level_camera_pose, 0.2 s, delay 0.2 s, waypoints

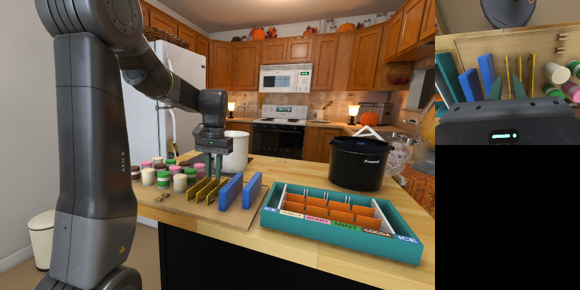R -9 236 635, 0 100 0, -91 0 41, 22. Base. Camera 337, 0 22 98, 100 -2 0
R498559409500600500409500541022 B500500500

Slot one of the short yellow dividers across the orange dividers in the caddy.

R498563409
